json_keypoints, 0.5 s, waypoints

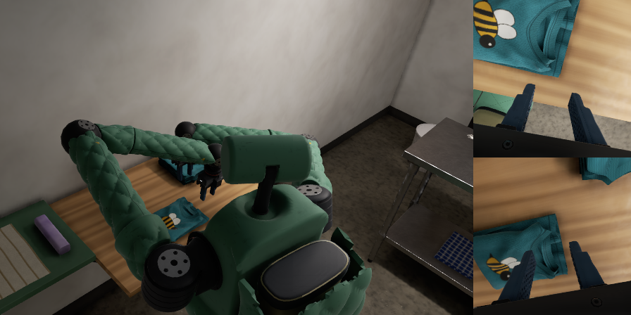R 700 -210 973, -7 -1 -100, 17 -99 0, 44. L 551 -225 972, 7 2 -100, 17 -99 0, 44. Camera -486 617 2153, 59 -55 -59, -60 -79 13
{"right": {"points": [708.3, -209.3, 1092.3, 694.9, -178.6, 972.7, 705.9, -241.7, 972.4]}, "left": {"points": [543.2, -226.6, 1092.0, 556.8, -256.2, 972.2, 545.8, -193.3, 972.4]}}

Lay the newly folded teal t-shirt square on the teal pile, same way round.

{"right": {"points": [703.0, -201.5, 1071.4, 688.8, -167.3, 951.9, 701.1, -237.3, 951.5]}, "left": {"points": [550.0, -225.7, 1070.2, 568.0, -253.1, 949.3, 545.5, -185.0, 951.9]}}
